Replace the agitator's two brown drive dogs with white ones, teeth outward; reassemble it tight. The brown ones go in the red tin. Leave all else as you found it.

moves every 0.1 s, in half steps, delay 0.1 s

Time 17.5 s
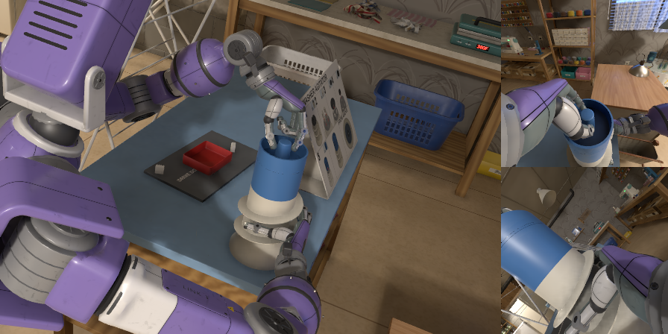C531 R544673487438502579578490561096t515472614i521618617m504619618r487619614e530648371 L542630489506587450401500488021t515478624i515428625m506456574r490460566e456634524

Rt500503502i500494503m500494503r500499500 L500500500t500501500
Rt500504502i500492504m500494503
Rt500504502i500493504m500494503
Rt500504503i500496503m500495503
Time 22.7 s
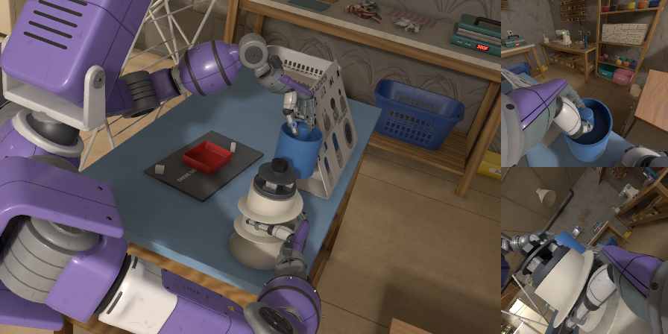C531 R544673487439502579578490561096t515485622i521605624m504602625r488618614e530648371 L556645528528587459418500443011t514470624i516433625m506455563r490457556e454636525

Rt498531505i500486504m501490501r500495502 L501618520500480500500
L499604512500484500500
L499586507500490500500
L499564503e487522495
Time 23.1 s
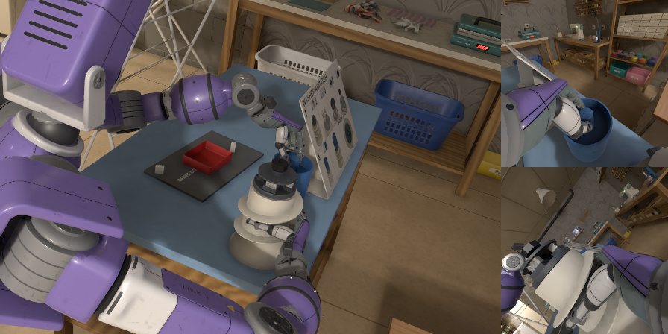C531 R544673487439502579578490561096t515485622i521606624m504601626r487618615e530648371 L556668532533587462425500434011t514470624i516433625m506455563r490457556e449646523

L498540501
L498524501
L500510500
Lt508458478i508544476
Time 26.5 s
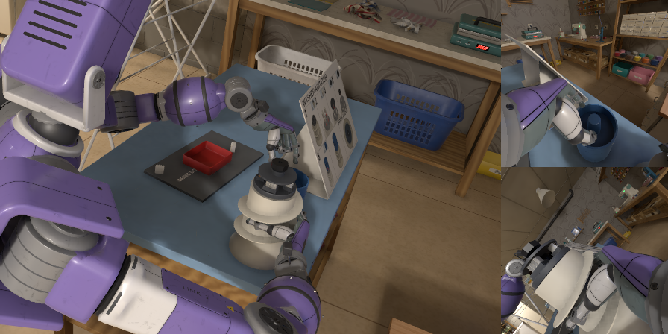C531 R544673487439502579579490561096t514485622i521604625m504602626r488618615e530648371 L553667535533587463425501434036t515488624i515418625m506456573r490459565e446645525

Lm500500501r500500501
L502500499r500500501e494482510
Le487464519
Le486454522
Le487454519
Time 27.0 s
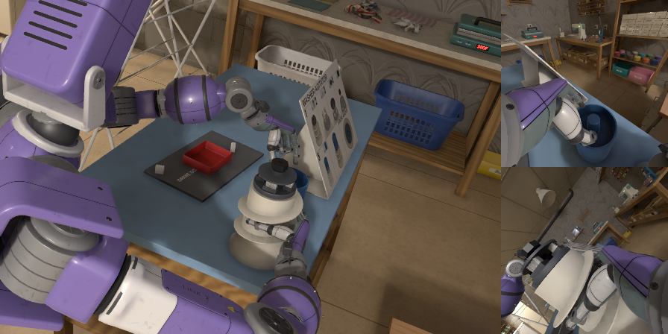C531 R544673487439502579579490561096t514485622i521604625m504602626r488618615e530648371 L553667535533587463425501434036t515488624i515419625m506456574r490460566e444639528

Le490456516
Le495458513
Le494458512
Rt499529505i499490503 Le498456510
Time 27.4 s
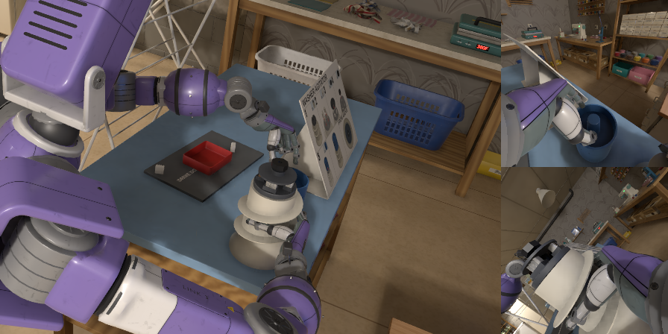C531 R544673487439502579579490561096t514485622i521604625m504602626r487618615e530648371 L553667535533587463425501434036t515488624i515419625m506456574r490460566e443630531

Le497458508
Le501456506
Le500460504
Le504462503
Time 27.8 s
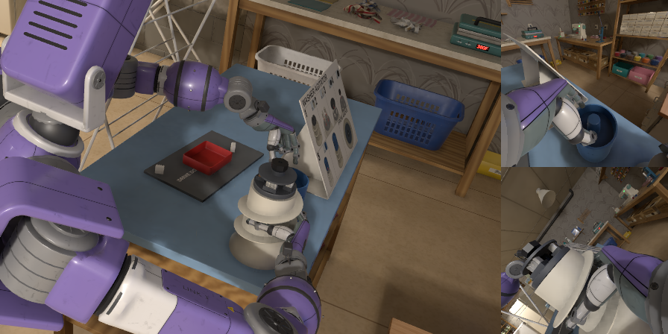C531 R544673487439502579579490561096t514485622i521605624m504601626r487618615e530648371 L553667535533587463425501434036t515488624i515419625m506456574r490460566e443623532

Le503462501
hold
Le502486499
hold
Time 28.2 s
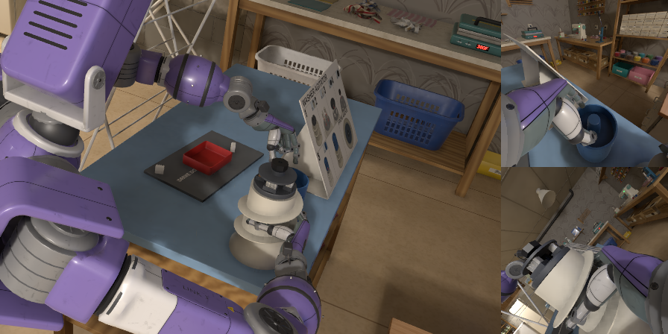C531 R544673487439502579579490561096t514485622i520605624m504601626r487618615e530648371 L553667535533587463425501434036t515488624i515419625m506456574r490460566e444616532

hold
hold
L497474488504506500500
L494446474511514504500
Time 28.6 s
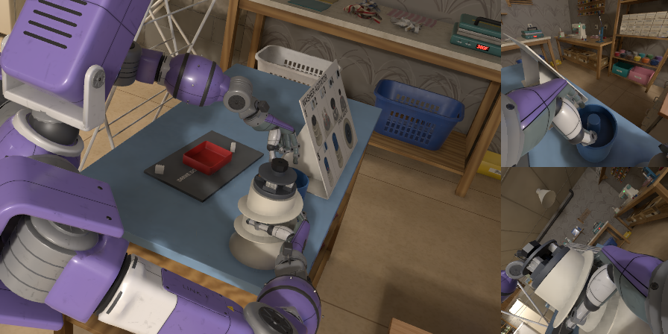C531 R544673487439502579579490561096t514485622i520605624m504601626r487618615e530648371 L553667535533587463425501434036t515488624i515419625m506456574r490460566e444616532

L490414452518524505500
L484402434522532509500e497450499
L481396418525536510500e503444496
L479402408526538512500e511448490
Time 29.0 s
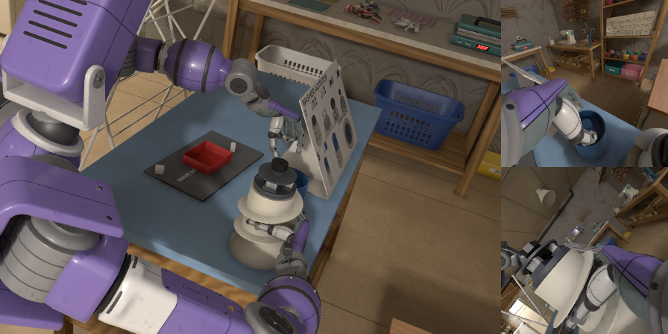C531 R544673487439501579579490561096t515485622i521605624m504601626r487618615e530648371 L550650524523593470414505449036t515488624i515419625m506456574r490460566e443606532

L477414400528540511500e518452487
L477424391528540513500e526448481
L476438385528542513500e534452477
L478454389530542512500e538454473
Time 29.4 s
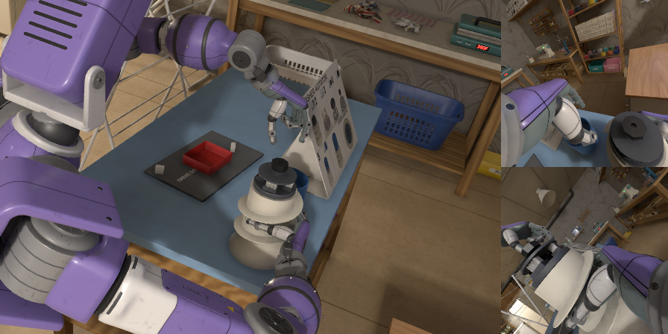C531 R544673487439502579579490561096t515485622i520605624m504601626r487618615e530648371 L546634506510598482404505472036t515488624i515419625m506456574r490460566e445598530

L484476415525536510500
L489500450517524507500
L494506478509512505500
hold
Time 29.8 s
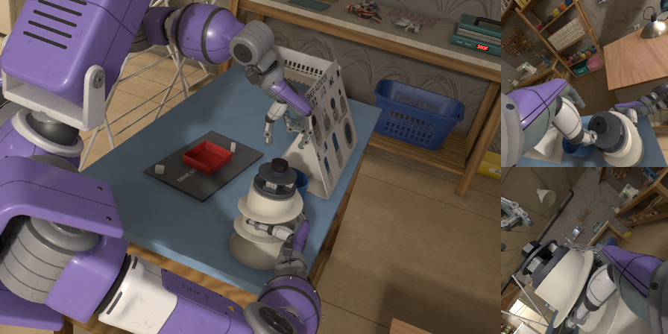C531 R544673487439501579578490561096t515485622i520605624m504601626r487618615e530648372 L542629489501600500400501498036t515488624i515419625m506456574r490460566e452592526

hold
hold
L500520500t499495500i500505500
Rt498528505i501489503 L500538500498500501500
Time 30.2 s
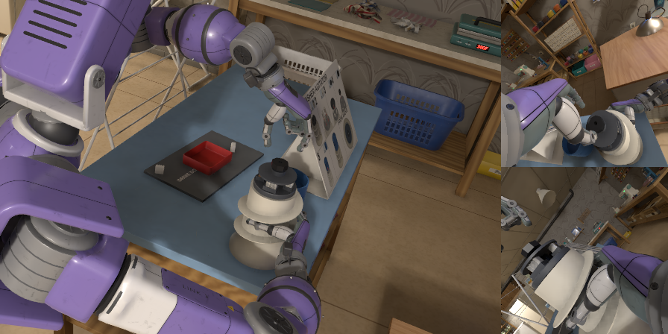C531 R544673487439502579578490561096t515485622i520605624m504601626r487618615e530648372 L542629489500600501400500499036t515488624i515419625m506456574r490460566e452592526

L500544500t500495500i501505500
L500536500t500496500i500504500
L499532498t500496500i500504500
L499526498i500504500
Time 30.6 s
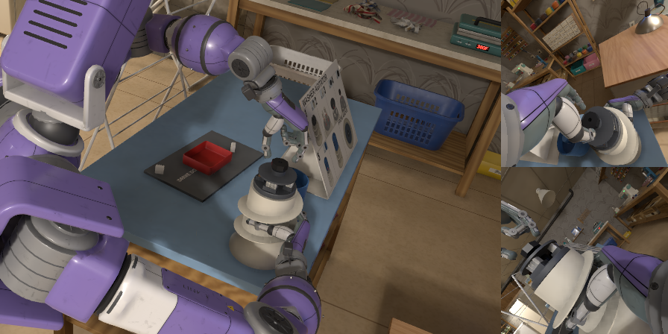C531 R544673487439502579579490561096t514484622i521606624m504601626r487617615e530648372 L542637489499600500400499499027t515483624i515424625m506456574r490460566e453595527

L500516500t500497500i500504500
Lt500497500i500504500
Lt500497500i500504500
Lt500497500i500504500
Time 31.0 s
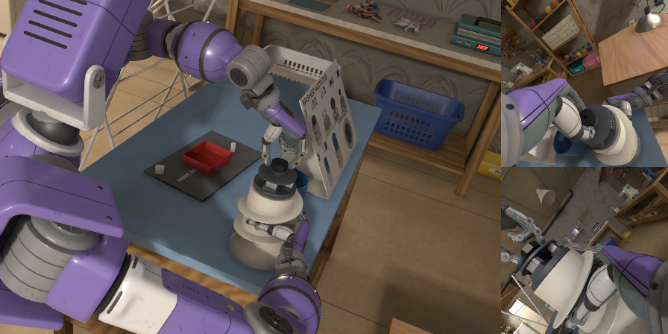C531 R544673487439502579579490561096t514484621i521606624m504601626r488617615e530648372 L542640488499600500400499499020t515478624i515430625m506456574r490460566e453597527

Lt500501500i500499500
Lt501494499i501507499m500500499r500500499
Lt501485497i502515496m500500497r500500497
Lt502476493i503524492
L500500500501498497500t502473492i503526491m500500497r500500497
L500498500501486497500t502472491i504526490m500500497r500500497e502486495
L499498503500466500500i505526491m500500497
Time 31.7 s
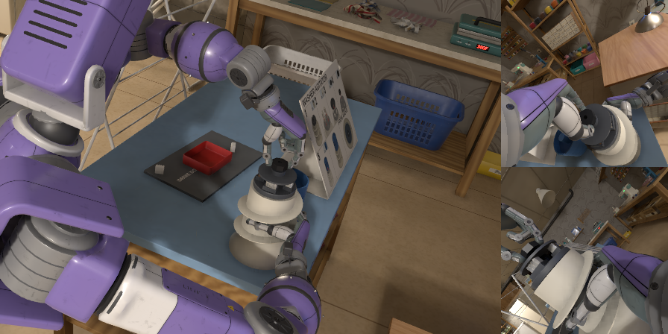C531 R544673487439502579579490561096t514484621i521606624m504601626r488617615e530648371 L542641488500600500400500498017t515476624i515432625m507456571r490460563e452596527

L498500501501432502500t503472491m500500497r500500497
L500500500500402500500m500500497r500500497
L500500500502386499500e567464446
L500500500502382499500t506473491m500500497r500499497
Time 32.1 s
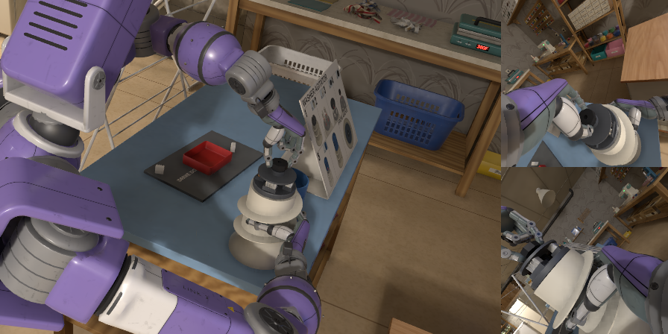C531 R544673487439502579578490561096t514484621i521606624m504601626r488617615e530648371 L541640489500600499415500447017t513476624i519433625m507456567r490460559e461590520

L500498500501384502500
L500500500501384502500e576476417
L499500498501384502500t507472491m500499498r500499499e566454402
L499500498503384501500e558458399
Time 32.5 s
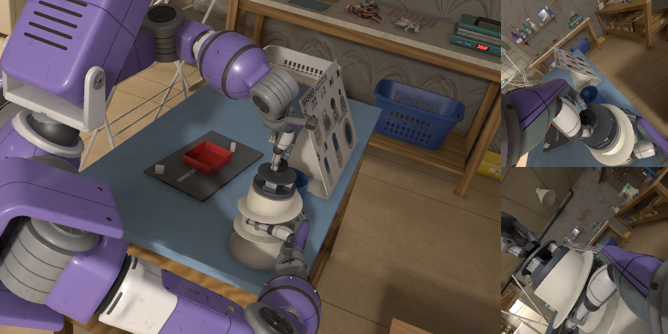C531 R544673487439502579578490561096t514484621i521606624m504601626r488617615e530648372 L541640489500600499482499402017t513476624i519433625m507456564r490459556e476584504

L501498497503400501500
L502498499500416500500t508472491r500499500e541512443
L500500500500450500500
L500500500500480500500
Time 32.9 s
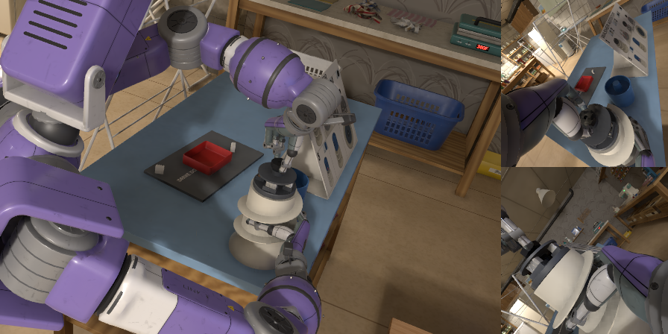C531 R544673487438501579578491561096t515484621i521606624m504601626r488617615e530648372 L541640488500600500546500411017t513476624i518433625m507455563r490457556e484584492

hold
hold
L505498496t506478494i500521493
L506496488500502500500t502493499i499507499
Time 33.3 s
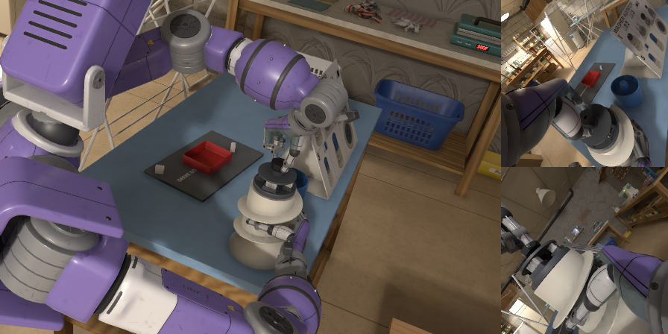C531 R544673487438502579578491561096t515484621i521606624m504601626r488617615e530648372 L541640488500600501550501413017t514476624i518433625m507455563r490457556e485584492

L493496472498512501500t500501500i501500500
L481498456498522501500t499502500i502500500
L486500447498528501500t499504500i502501499
Rt499530506i499491503m499492501r499495502 L504502447498530501500t499504500i500503499
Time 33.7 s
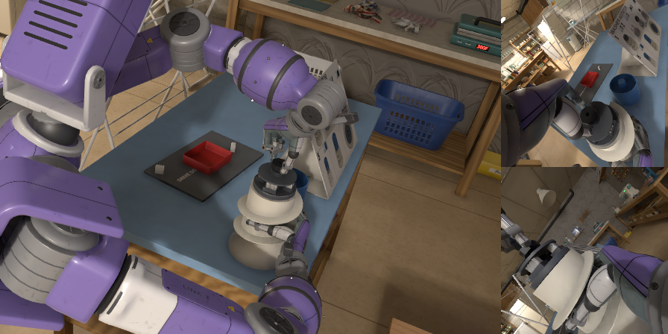C531 R544673486439501579578490561096t514483621i522605625m505600627r488616616e530647371 L539640483500600501541501409022t515477624i518425626m507455563r490457556e484582491

L525502459498530501500t500506500i500502499m500500502r500501501
L539502475498530501500i499503499m500501506r500501505
Ri500488503m500488500r501492503 L542500500497530499500i499502499r500501505
Rt494525504i501485504m501485500 L536502520497532499500t501501500m500500506r500501505
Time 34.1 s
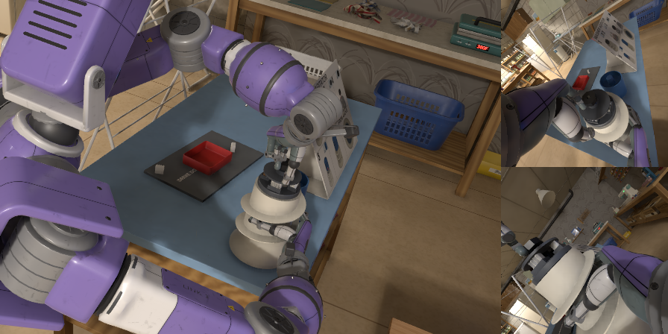C531 R545673487438501579578491561096t518487623i520608623m503603627r486619615e530647372 L544639476500600501523501403026t514482624i516426625m507456567r490458559e486582488

L518502538498530501500i499497500m500500506r500501505
Ri500489503m501487500 L496504544498530501500i499495501r500501505e471486542
L475502541498530501500i498494501e458482556
L455500530500528500500i498493501
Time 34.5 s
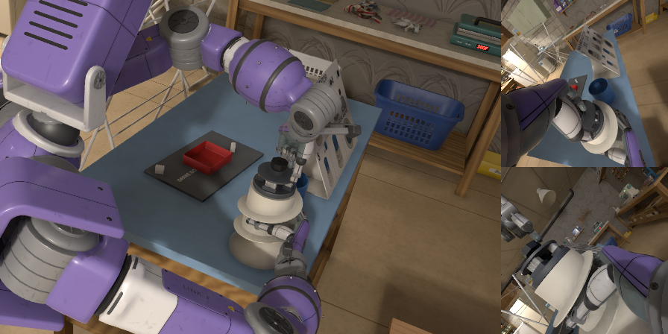C531 R544673487438502579578490561096t515485622i521604625m504602626r487618615e530648372 L547639483500600501502501400026t515483624i516427625m507456573r490459565e481580495

L443502511498528501500
L445502491498528501500i498498500
L458500473499530503500
L477500460501530502500i500502500
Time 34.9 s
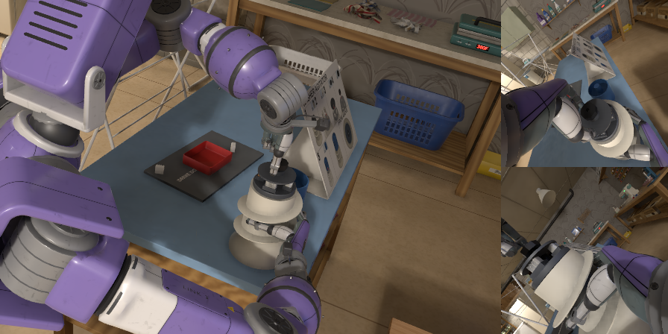C531 R544673487439502579578490561096t515485622i521604625m504601626r487618615e530648371 L536640485501600500482501402031t515483624i514418626m507456574r490459566e472578505

L500500458501528502500i501504500
L520500462498528501500i502505500e509494487
L535500477498528501500i502507500
L545502496498530501500i503505500
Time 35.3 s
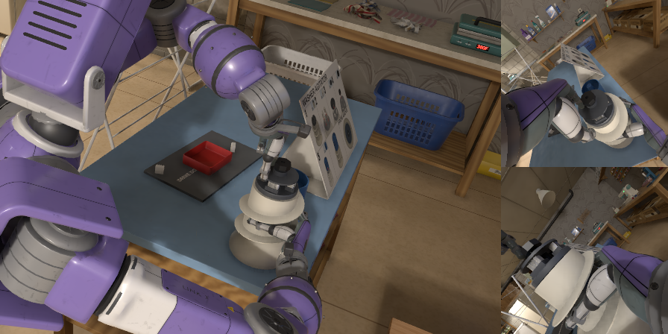C531 R545672486439501579579490561096t516485622i521605624m504602626r487618615e530647371 L536639478500600501466501406030t515483624i513420625m507456574r490459566e472577504

L539504521498530501500i502500500
L523502540500528500500i501497500
L502500550499528498500i500496500
L480500552500528500500i500496500
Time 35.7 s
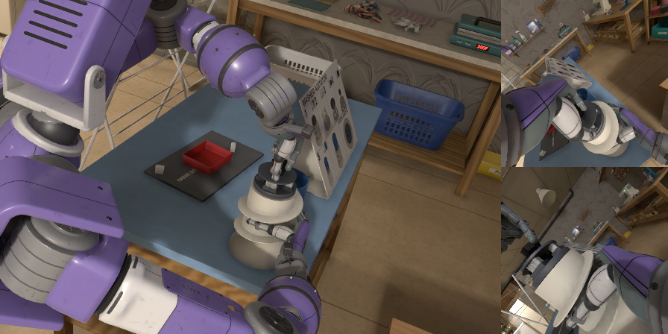C531 R544673487438502579578490561096t515486622i521605624m504602626r487618615e530648372 L543639481500600500445500417026t515483624i516427625m507456574r490459566e469579508

L461500543500528500500i499495500
L451502528500526500500i498496500
Rt497528505i500491503m500488501 L451502504500526500500i498501500e446498535
L456500483498528501500i498504500
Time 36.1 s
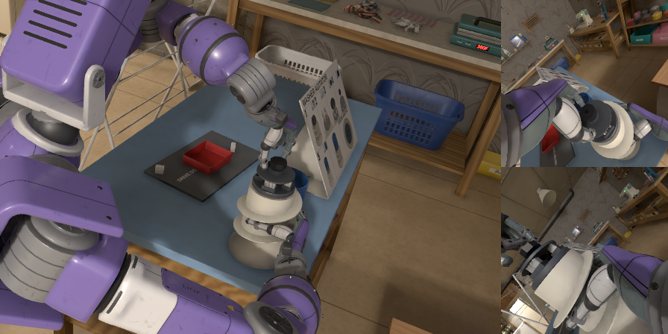C531 R544673487438502579578490561096t514485622i521604625m504601626r488618615e530648371 L535639488501600500429501429031t515483624i516417625m507456574r490459566e457580518

L475500466499528503500i499507500
L495500458499528503500i501509500
L520502462500528500500i502508500
L534502475500528500500i502504500
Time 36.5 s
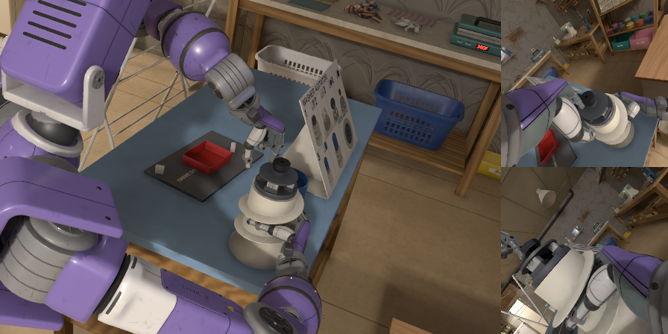C531 R545673486439501579579490561096t515485622i521605624m504602627r487618615e530647371 L531639482500600500417500444027t515483624i514425625m507456574r490459566e455581519

L543502497498528501500i501499501
L543502520498528501500i501495501
L529500542500528500500i500494501
L512500554500528500500i499493501e468518526
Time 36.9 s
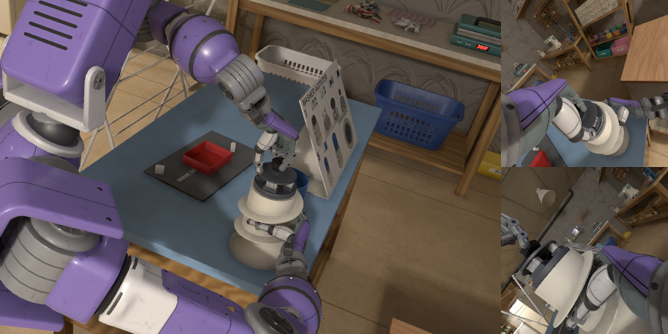C531 R544673487439501579579490561096t514485622i521605624m504602627r487618615e530648371 L539639482500600500407500462025t515483624i516429625m507456574r490459566e456584521

L493500559500528500500i498493501
L474502552500526500500i498496500
L461502534500526500500
L455500513500528500500i499504499
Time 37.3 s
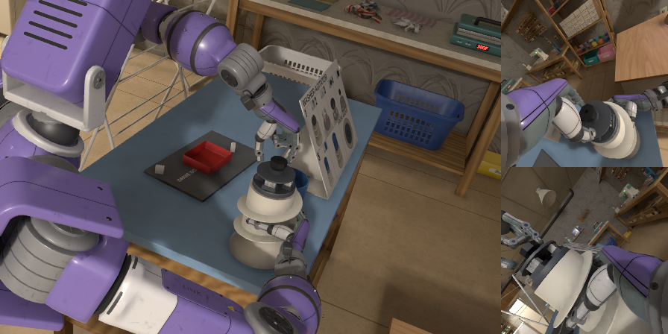C531 R544673487439502579578490561096t514485622i521605624m504602627r488618615e530648371 L536639492500600500402500481031t515483624i515417626m507456574r490459566e445588527

L461500488500528500500i500505499
L472500469498528501500i501507499
Rt499528505i499491502 L494500459498528501500i502507500
L515502457498530501500i502504500
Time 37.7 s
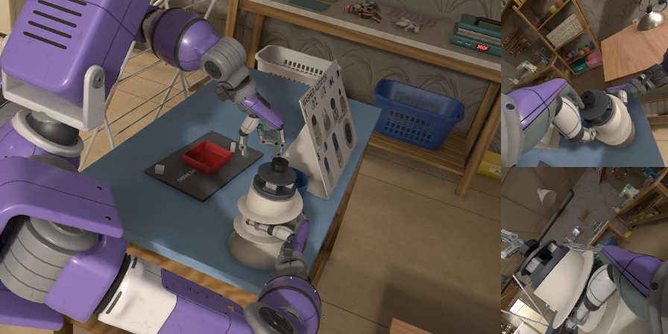C531 R544672486439501579578490561096t514484622i521604625m505601627r488617616e530647371 L529639489501600500400501501028t515483624i514424625m507456574r490459566e440591530

L535502472500530500500e536498487
Ri500491503r501491504 L547502491500528500500i501496501e536500487
L546502518500528500500i500495501
L540500537500528500500i500494501
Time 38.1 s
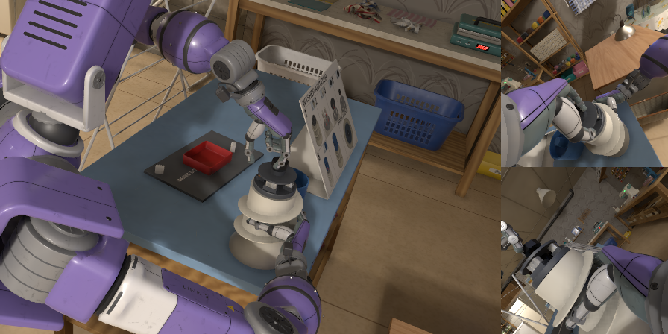C531 R544673487438502579578490561096t515486622i521605624m504602627r487618615e530648372 L536639484500600500402500521026t515483624i516428625m507456574r490459566e447591528

Rm500487500r501489504 L525500552500528500500i499494500
L507500556500526500500
L485502552500526500500i498500500
L467502538500526500500i499504500
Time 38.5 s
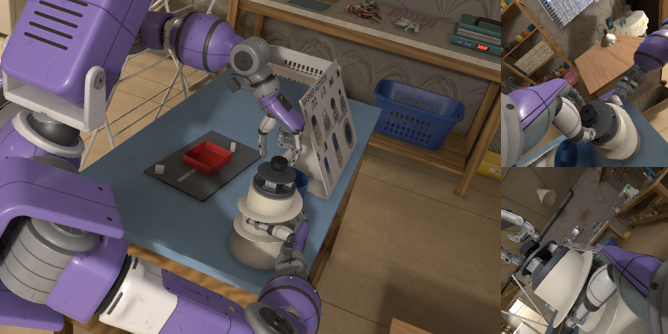C531 R544673487439502579578490561096t515485622i521605624m504601627r488617616e530648371 L539639494501600500408501540031t515483624i515418625m507456574r490459566e446596529

L460500514500528500500
L460500490501528502500i501507500
Rt498529505i499492502m500491500r500492503 L472502469499528503500i502507500e498500501
L487502455499530503500i502505500e517498494
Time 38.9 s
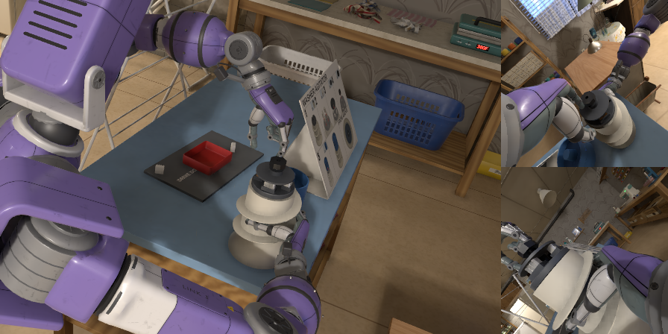C531 R544673486438501579578489561096t514483621i522603625m504600627r488616617e530648371 L531638496501600500418501557028t515483624i514424625m507456574r490459566e442599531

L512502456501530502500e538496486
L533502467501530502500i501496500
Rt497528505m500488501r501490504 L549500486500528500500i500494501
L555502503500524500500i500492501
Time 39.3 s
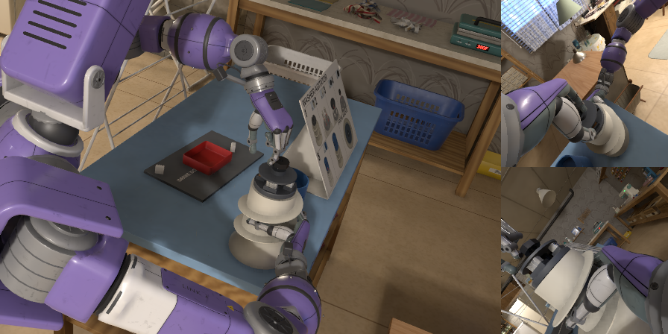C531 R544673487439502579578490561096t515486622i520605624m504602626r487618616e530647372 L533638489500600500430500571025t515483624i516430625m507456574r490459566e448598529

L543504502500516500500i499492501
Ri501490503m501486500r501488504 L526506494i498495500
L509502491i499500500
L503500496i499502500
